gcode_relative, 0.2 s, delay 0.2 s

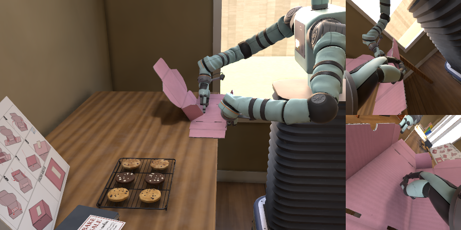R 484 -48 809, -1 -1 -100, 21 98 -1, 0, tips 28 66 79, 24 93 102, 4 33 53. L 371 222 816, 1 -21 -98, -6 98 -21, 0, tips 28 -65 80, 24 -92 102, 4 -33 54. Base. Camera 423 1488 1378, 13 -92 -37, -99 -12 -3

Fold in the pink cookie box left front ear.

T1 G91 G1 X0.0 Y0.0 Z0.0 A0.0 B0.0 C0.0 S0.5
T2 G91 G1 X20.5 Y-8.8 Z3.4 A0.3 B0.2 C-0.7 S0.0
